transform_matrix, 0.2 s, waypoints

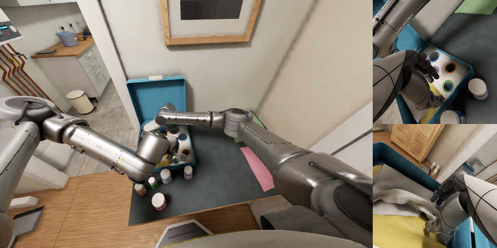R 629 94 41, 0 3 -100, 3 100 3, 45, tips 14 20 134, 25 81 135, 7 82 135, -11 82 131. L 436 -15 144, -7 2 -100, -93 37 7, 40, tips 14 -23 134, 25 -78 135, 7 -79 135, -12 -79 131. Base. Head -12 46. Camera 136 -16 661, 68 -14 -72, -20 -98 0
right matrix: -0.999 0.032 0.001 0.629 0.032 0.999 0.030 0.094 0.000 0.030 -1.000 0.041; gripper: 0.045; thumb: 0.014 0.020 0.134; index: 0.025 0.081 0.135; middle: 0.007 0.082 0.135; ring: -0.011 0.082 0.131
left matrix: -0.370 -0.926 -0.068 0.436 -0.929 0.369 0.024 -0.015 0.003 0.072 -0.997 0.144; gripper: 0.040; thumb: 0.014 -0.023 0.134; index: 0.025 -0.078 0.135; middle: 0.007 -0.079 0.135; ring: -0.012 -0.079 0.131
base: 0.000 0.000 0.000
head: -0.202 0.799

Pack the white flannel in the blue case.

right matrix: -0.999 0.032 0.001 0.629 0.032 0.999 0.030 0.094 0.000 0.030 -1.000 0.036; gripper: 0.046
left matrix: -0.370 -0.927 -0.069 0.436 -0.929 0.369 0.023 -0.015 0.004 0.072 -0.997 0.144; gripper: 0.039; ring: -0.011 -0.080 0.131
